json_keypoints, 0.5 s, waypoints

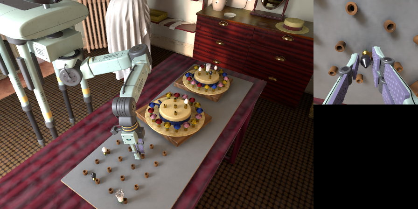R 733 -121 866, 16 7 -99, -39 92 0, 23. Base. Camera 1152 -604 1639, -44 64 -63, 82 57 1
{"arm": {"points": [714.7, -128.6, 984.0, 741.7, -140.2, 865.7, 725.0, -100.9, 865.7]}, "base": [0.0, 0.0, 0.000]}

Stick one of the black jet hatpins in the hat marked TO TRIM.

{"arm": {"points": [714.8, -128.4, 988.9, 739.7, -135.5, 870.6, 727.0, -105.4, 870.7]}, "base": [-0.1, -0.1, 0.000]}
